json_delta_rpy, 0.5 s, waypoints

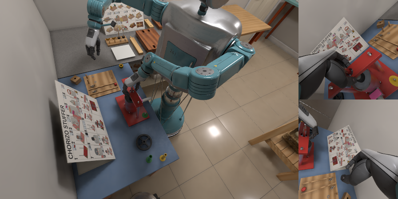R 451 -328 302, 0 0 -100, 91 42 0, 12, tips 15 28 124, 16 67 125, 6 44 74. L 412 -77 194, 0 1 -100, -95 30 1, 36, tips 14 -22 124, 21 -72 125, 4 -73 125. Base. Camera 730 286 840, -45 -33 -83, -70 71 10

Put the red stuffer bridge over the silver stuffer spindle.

{"right": {"position": {"x": -0.2, "y": 0.1, "z": 0.1}, "grip": 0.20, "thumb": {"thumb_x": 0.0, "thumb_y": -6.0, "thumb_z": 2.0}, "index": {"index_x": -1.0, "index_y": 7.0, "index_z": 2.0}, "middle": {"middle_x": -0.1, "middle_y": -0.3, "middle_z": -0.3}}, "left": {"position": {"x": 0.3, "y": 0.4, "z": -1.8}, "rotation": {"roll": 0.0, "pitch": -0.1, "yaw": 0.0}, "grip": 0.22, "thumb": {"thumb_x": 3.5, "thumb_y": -34.9, "thumb_z": -13.0}, "index": {"index_x": -1.0, "index_y": 23.2, "index_z": -7.0}, "middle": {"middle_x": 0.8, "middle_y": 13.3, "middle_z": -4.2}}, "base": {"forward": 0.1, "left": 0.2, "turn_left": 0.0}}
